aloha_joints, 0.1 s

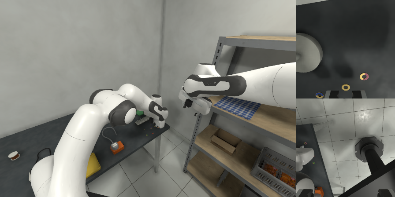R joints 21 -4 3 118 5 64 69, 548 -128 310, 0 9 -100, -73 -68 -6, 80. L joints 27 41 -6 95 5 44 -209, 690 100 27, 0 0 -100, -74 -67 0, 16. Camera -76 17 739, 85 16 -51, 19 -98 0
[0.480, 0.722, -0.100, 1.664, 0.092, 0.760, -3.643, 0.20, 0.372, -0.070, 0.046, 2.059, 0.094, 1.115, 1.199, 1.00]

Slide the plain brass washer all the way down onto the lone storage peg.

[0.445, 0.728, -0.064, 1.678, 0.062, 0.740, -3.632, 0.20, 0.373, -0.069, 0.046, 2.058, 0.094, 1.115, 1.200, 1.00]
